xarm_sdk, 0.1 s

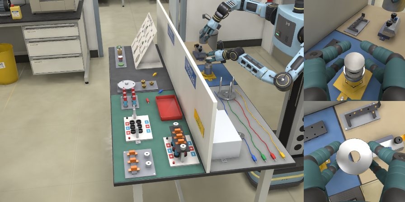R 503 -310 203, 48 -19 -86, -36 -93 0, 42, tips 19 -29 131, 19 29 131, -19 31 130, -19 -31 130. L 521 -123 141, 46 -80 -38, -87 -50 0, 14, tips 19 17 129, 19 -13 128, -19 -25 131, -19 26 131. Base. Camera 1156 1644 980, -12 -84 -53, -99 16 -2
right.set_servo_cartesian([503.1, -309.9, 203.3, 179.7, -30.7, -20.8])
right.set_gripper_position(318)
right.move_thumb(19.0, -28.8, 130.6)
right.move_index(18.6, 29.1, 130.9)
right.move_middle(-18.6, 31.0, 130.4)
right.move_ring(-18.6, -31.3, 130.4)
left.set_servo_cartesian([521.3, -123.3, 140.8, 179.6, -67.7, -59.8])
left.set_gripper_position(104)
left.move_thumb(18.6, 16.8, 129.0)
left.move_index(18.6, -13.1, 128.0)
left.move_middle(-18.6, -25.2, 130.7)
left.move_ring(-18.6, 25.5, 130.9)
base.move(0.0, 0.0, 0.0)

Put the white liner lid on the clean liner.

right.set_servo_cartesian([502.6, -309.7, 204.5, 179.7, -30.7, -20.8])
right.set_gripper_position(203)
right.move_thumb(19.0, -16.5, 128.2)
right.move_index(19.6, 7.1, 124.8)
right.move_middle(-17.6, 3.9, 121.4)
right.move_ring(-17.6, -3.4, 120.4)
left.set_servo_cartesian([520.7, -122.3, 137.2, 179.1, -68.7, -59.3])
left.set_gripper_position(105)
left.move_thumb(18.6, 16.6, 129.0)
left.move_index(18.6, -12.8, 127.9)
left.move_middle(-18.6, -12.9, 127.4)
left.move_ring(-18.6, 12.4, 127.5)
base.move(-0.1, 0.0, 0.0)
